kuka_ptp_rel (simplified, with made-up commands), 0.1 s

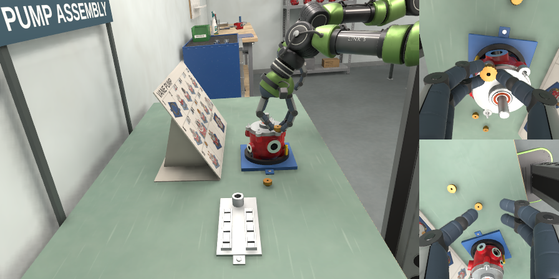R joints -25 -35 128 -23 -59 -142, 295 -163 1011, 0 0 -100, -99 12 0, 30, tips 0 -24 146, 12 23 147, -12 23 146. L joints -31 -27 118 -28 -63 -132, 323 130 976, -2 0 -100, 98 19 -2, 14, tips 0 17 144, 12 -15 146, -12 -13 146. Torso joints 842. Base. Camera 279 959 1319, 26 -87 -41, -97 -24 -9

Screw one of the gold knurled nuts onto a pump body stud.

L: PTP_REL {A1 -1.13, A2 0.25, A3 -0.20, A4 -3.07, A5 -0.91, A6 4.47}
L: GRIP(0.2)
L: SET_thumb({thumb_x 0.0, thumb_y 5.0, thumb_z 2.0})
L: SET_index({index_x 0.0, index_y -3.9, index_z 1.9})
L: SET_middle({middle_x 0.0, middle_y -4.5, middle_z 1.2})
